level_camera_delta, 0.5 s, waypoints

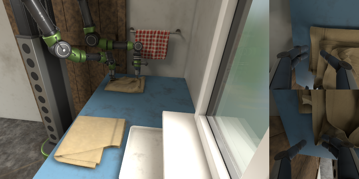R -168 562 1267, 3 96 27, -13 27 -95, 40, tips 0 -29 146, 12 28 146, -12 28 147. L 33 546 1248, 5 94 32, -13 33 -94, 31, tips 0 25 145, 12 -23 146, -12 -23 146. Base. Camera 597, 1 48 88, 100 -2 0

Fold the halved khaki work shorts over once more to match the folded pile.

R503467507501500500501t500500500i500500500m500501500 L497476504501500500499t500500500i500500500m500500500 B500500500
